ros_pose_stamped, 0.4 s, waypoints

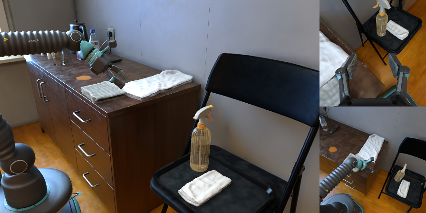R 487 -66 802, 66 -36 -66, -53 -84 -7, 68. Camera 181 -992 1127, 41 82 -41, 89 -45 0
pose: {position: {x: 0.4868, y: -0.0662, z: 0.8021}, orientation: {x: 0.872, y: -0.266, z: 0.402, w: 0.084}}
gripper: {position: 0.0680}

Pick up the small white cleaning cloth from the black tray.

pose: {position: {x: 0.5510, y: -0.1885, z: 0.7379}, orientation: {x: 0.885, y: -0.322, z: 0.323, w: 0.095}}
